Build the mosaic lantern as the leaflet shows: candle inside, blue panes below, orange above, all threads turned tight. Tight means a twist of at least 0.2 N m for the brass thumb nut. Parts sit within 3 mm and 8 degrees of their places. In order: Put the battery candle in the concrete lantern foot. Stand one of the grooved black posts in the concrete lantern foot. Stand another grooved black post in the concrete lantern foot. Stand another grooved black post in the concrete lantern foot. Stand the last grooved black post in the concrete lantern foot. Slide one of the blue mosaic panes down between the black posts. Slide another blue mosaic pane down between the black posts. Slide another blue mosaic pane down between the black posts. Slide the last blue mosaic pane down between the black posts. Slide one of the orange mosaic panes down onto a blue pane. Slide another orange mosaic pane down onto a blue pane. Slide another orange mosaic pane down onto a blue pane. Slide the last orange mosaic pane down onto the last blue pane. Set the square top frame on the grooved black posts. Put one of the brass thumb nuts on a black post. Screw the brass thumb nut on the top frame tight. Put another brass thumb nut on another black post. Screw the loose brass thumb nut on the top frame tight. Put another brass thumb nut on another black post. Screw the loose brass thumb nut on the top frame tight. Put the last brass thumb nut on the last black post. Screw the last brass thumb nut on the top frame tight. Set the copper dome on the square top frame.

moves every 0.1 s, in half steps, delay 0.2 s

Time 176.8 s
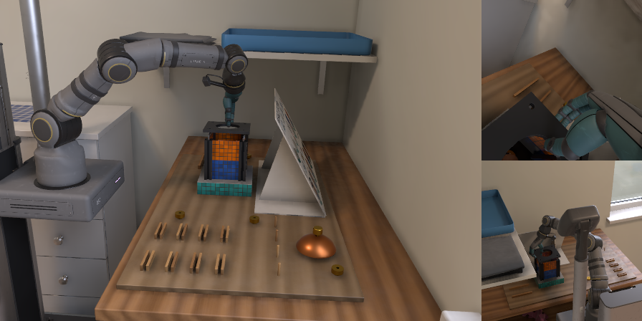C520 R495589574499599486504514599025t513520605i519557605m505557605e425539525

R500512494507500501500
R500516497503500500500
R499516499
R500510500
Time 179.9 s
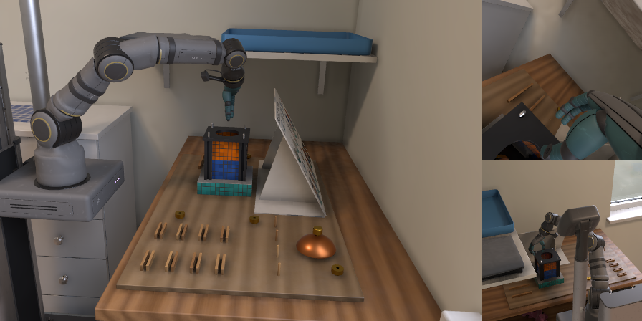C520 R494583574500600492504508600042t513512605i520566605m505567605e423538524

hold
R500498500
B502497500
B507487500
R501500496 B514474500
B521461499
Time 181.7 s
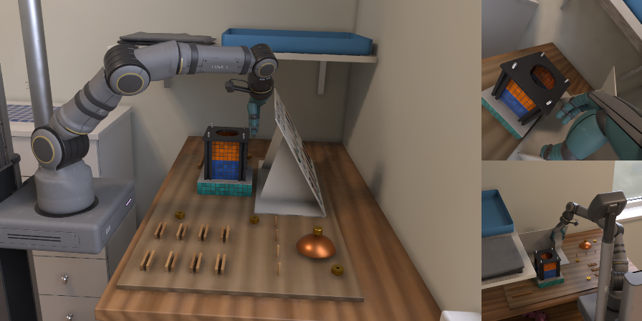C520 R512583535500600493504507600042t513512605i520566605m505567605e441538485

R503444492500504500500
R511416475500516500500
R521406453501528501500t500503500i500498500m500497500
R537418426503546500500t500504500m500498500
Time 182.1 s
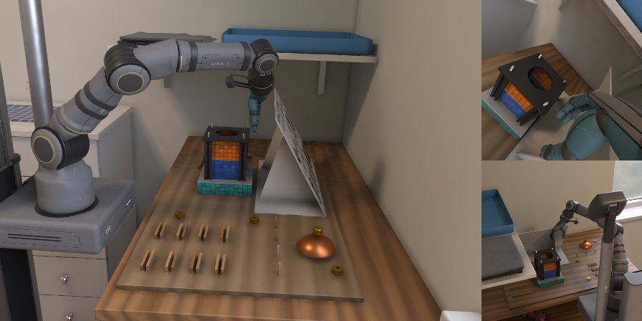C520 R513579534500600493505508600042t513512605i520566605m505567605e441538486

R547442405503558500500t501513498i500494500m500494499
R554470390501568499500t500502500i500499500m500499500
R555492385501572499500t501510498i500495499m500494499
R555512385501572499500t499496500i500501500m500501500
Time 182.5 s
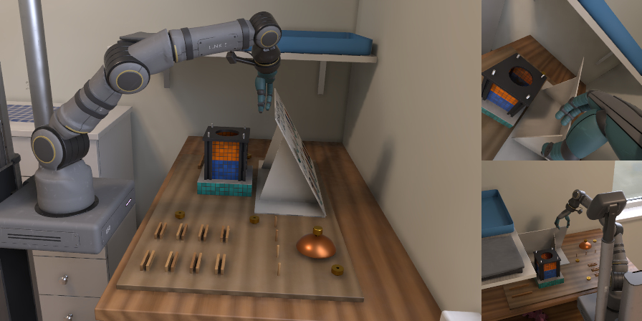C520 R518564523498600494530506595035t513516604i520564605m505564605e441538486

R555524385501572499500
R556532387501570496500t499494501
R555538388501570496500
R552544391500568497500
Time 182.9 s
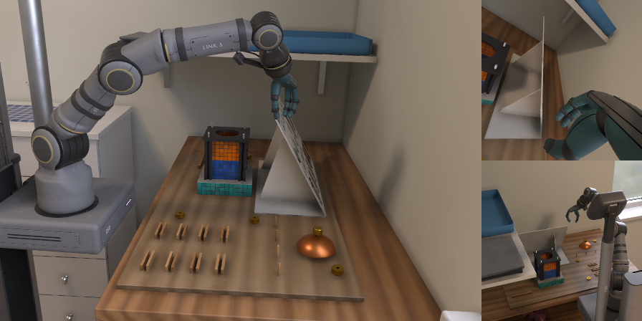C520 R529565502496600497570505571031t513519604i520562605m505562605e439538481

R552550394500568497500
R552556397500566497500
R549562400500564497500
R547570405500560497500
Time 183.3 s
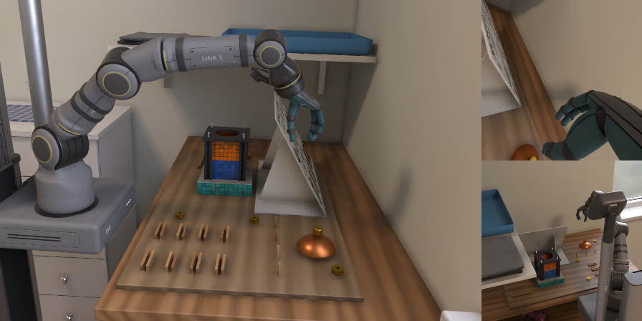C520 R539573481497600499594503534035t512516604i520563605m505563605e440540478

R545580409497558497500
R542588418497552497500
R538596425499548499500
R532606436499542499500
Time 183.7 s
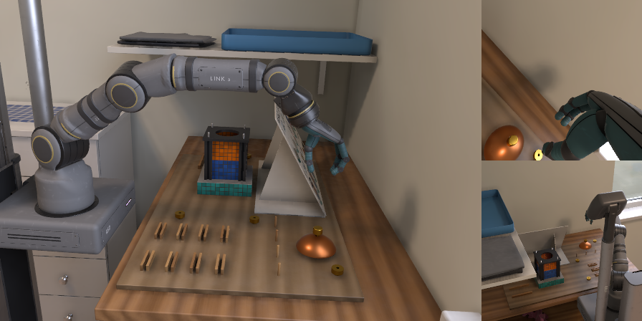C520 R548585463498600501600502494035t512516604i520563605m505563605e446547477

R527614448499536499500
R521618462499526499500
R514618472499518499500
R508602483499510499500
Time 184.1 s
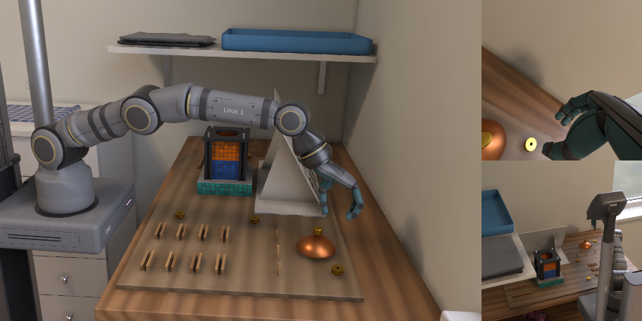C520 R554604450499600501594501466035t512516604i520563605m505563605e453559476

R506578492
R503542497
R500518500
hold
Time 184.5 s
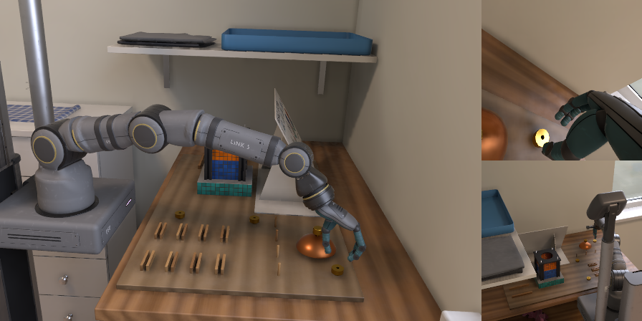C520 R556624446500600500591500458035t512516604i520563605m505563605e456569476

hold
hold
R499512499500502500500
R499526499t500504500i500498500m500498500
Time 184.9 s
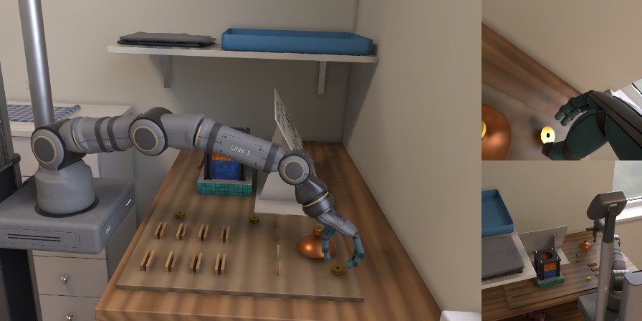C520 R556626446500600500591500458035t512516604i520563605m505563605e457569476

R499534499t500506500i500496500m500496500
R499528499
R500516500t500505500i500496500m500496500
Rt500504500i500496500m500496500
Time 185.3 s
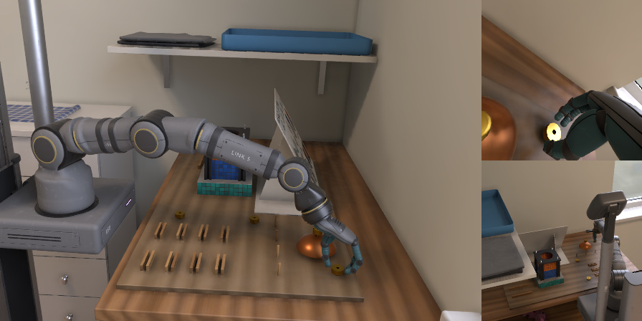C520 R556631446500600500590500457029t512519604i520561605m505561605e457571476

Rt500504500i500496500m500496500
Rt500504500i500496500m500496500
Rt500501500i501500500m500501500
Rt501505499i500499500m500499500
Rt501509497i499497499m500497499
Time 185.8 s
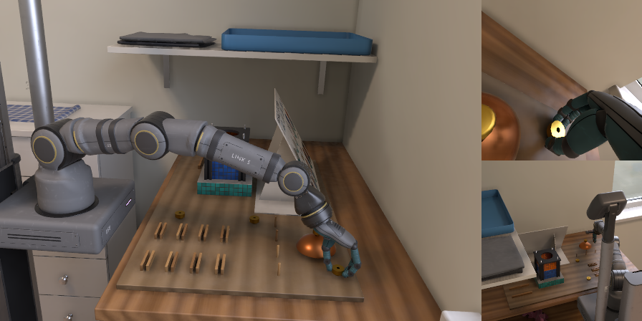C520 R556632446500600500590500457021t512523605i520556605m505556605e457572476

Rt501510497i499495499m500495498
hold
R499494499t501509498i499494499m500494498
R499472499
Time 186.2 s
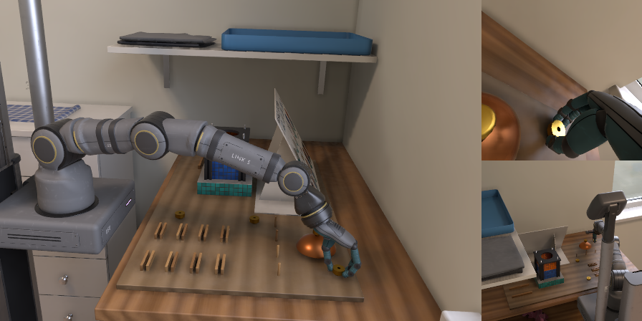C520 R556632446500600500590500457019t513525604i520556605m505557605e457572476

R499444501500498500500
R497412506500496500500
R494394511500494500500
R490382521500490500500
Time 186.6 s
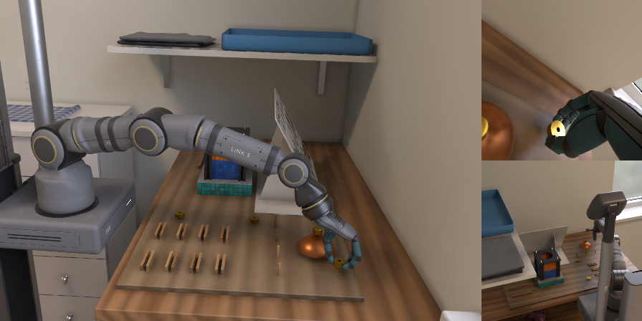C520 R556626446500600500591500458019t513524604i520556605m505556605e457569476

R489380531500484500500
R483380542500478500500t500510497
R480386551500472500500
R475394562500468500500
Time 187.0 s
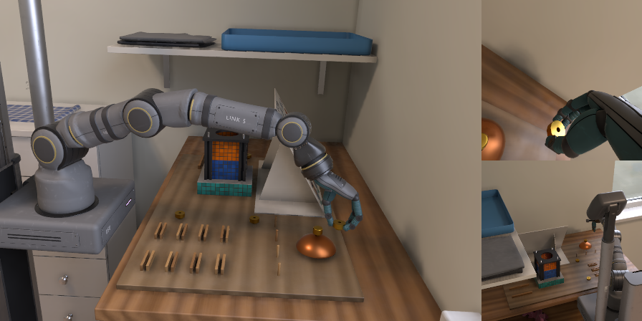C520 R554604451500600500594500465019t513524604i520556605m505556605e454559477

R473400572501464501500
R469410582501458501500
R465418589501454501500e465454501
R462428595500450500500e465458501
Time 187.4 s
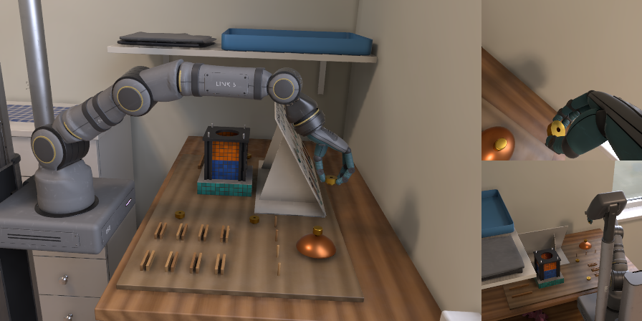C520 R550585463500600500599500486019t513524604i520556605m505556605e448548479

R460436599500448500500
R459446606501444501500
R459452609503444500500
R458460610503442500500
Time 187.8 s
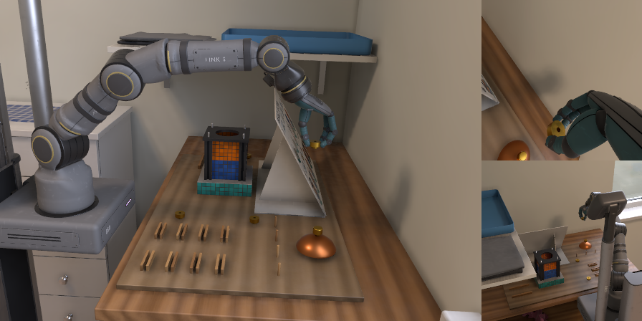C520 R543572481500600499598500518019t513524604i520556605m505556605e441540480

R456466612501442501500
R456472615501440501500
R456476615500440500500
R456480615500440500500
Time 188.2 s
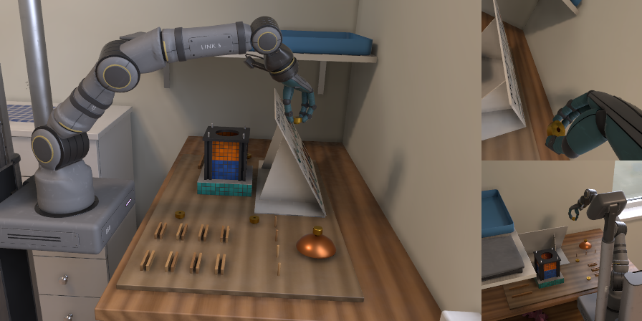C520 R534564502500600500585500553019t513524604i520556605m505556605e438536482

R455484616501440501500
R456488617501440501500
R455492616501440501500
R455498616501440501500
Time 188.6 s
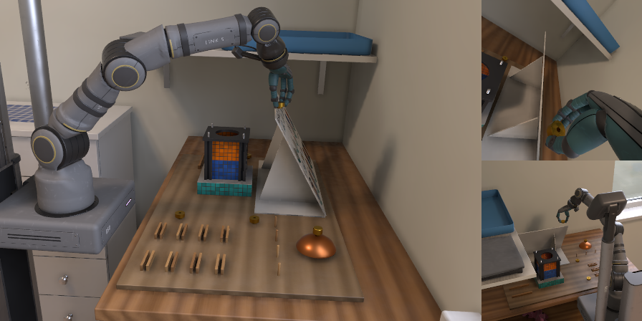C520 R526561524500600500558500581019t513524604i520556605m505556605e439536487

R455502616501440501500
R456512615500440500500
R458520613501440499500
R459536609500444500500
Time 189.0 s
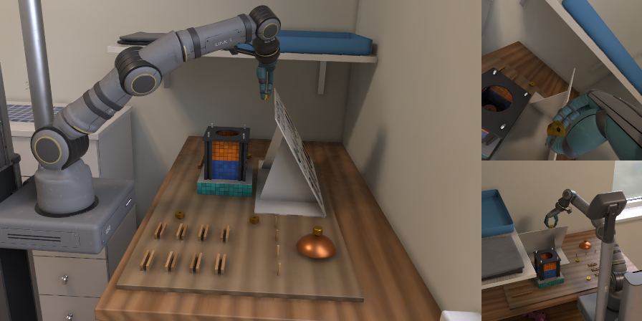C520 R518560546500600500522500597019t513524604i520556605m505556605e445541495

R460552602501448501500
R466576585501456501500
R473588564501466501500
R484584538500478500500t499510497i500495498
